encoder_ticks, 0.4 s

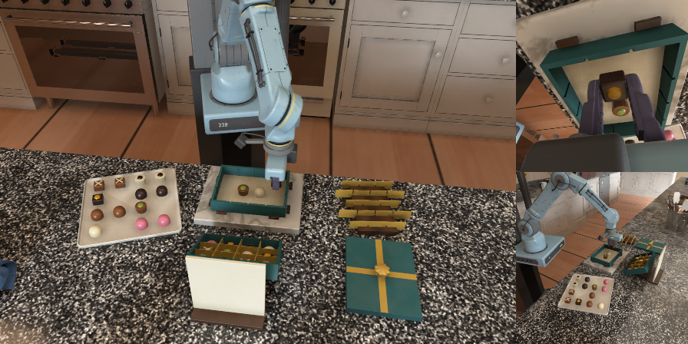R joints -2 39 6 95 -20 54 -78, 600 55 75, 0 0 -100, 96 -27 0, 23. Torso joints 578. Base. Camera 1369 -103 761, -75 11 -65, 14 99 0
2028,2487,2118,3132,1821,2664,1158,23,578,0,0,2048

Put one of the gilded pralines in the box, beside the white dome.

2025,2488,2118,3132,1822,2663,1162,17,578,0,0,2048
